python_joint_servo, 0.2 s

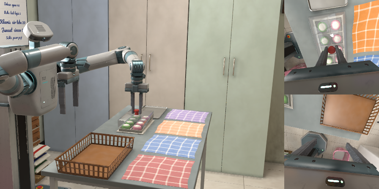R joints 131 66 -103 130 -62 98 -116, 403 -333 201, 0 0 -100, 0 -100 0, 128. L joints 107 24 -103 95 -76 83 -25, 620 86 87, 0 0 -100, 100 -6 0, 31. Torso joints 557. Base. Camera 1005 -1646 569, -20 96 -21, 98 20 2
right.servo_j([2.285, 1.151, -1.805, 2.272, -1.082, 1.709, -2.021])
right.gripper.move(0.128)
left.servo_j([1.861, 0.423, -1.799, 1.652, -1.321, 1.441, -0.442])
left.gripper.move(0.031)
torso.move(0.557)
base.move(0.000, 0.000, 0.000)

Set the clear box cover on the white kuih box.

left.servo_j([1.849, 0.423, -1.804, 1.653, -1.332, 1.434, -0.450])
left.gripper.move(0.030)
